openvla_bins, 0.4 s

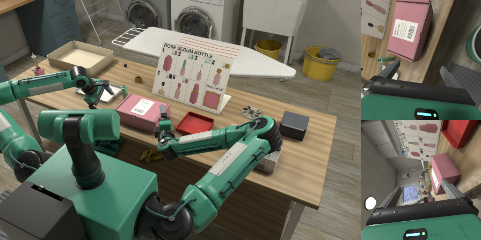R -77 -7 1350, -16 -57 81, 2 82 58, 110. L -345 -76 1444, 36 49 79, -28 87 -41, 110. Base. Camera 1045, -1 -76 -65

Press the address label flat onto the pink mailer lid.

done
